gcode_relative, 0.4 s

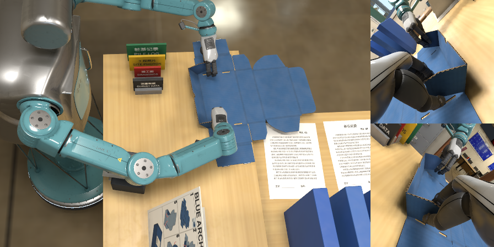R 601 -78 52, 5 18 -98, 3 98 19, 0, tips 14 37 124, 22 49 125, 4 50 124. L 581 150 50, 9 -16 -98, -24 95 -18, 29, tips 15 -25 125, 21 -69 126, 4 -70 125. Base. Camera 399 -711 1453, 6 41 -91, 100 -1 6

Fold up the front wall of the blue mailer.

T2 G91 G1 X0.0 Y0.0 Z0.0 A0.0 B0.0 C0.0 S13.8
T2 M100 (thumb) 0.1 -3.3 0.1
T2 M100 (index) 0.0 6.7 0.1
T2 M100 (middle) 0.0 4.3 0.0
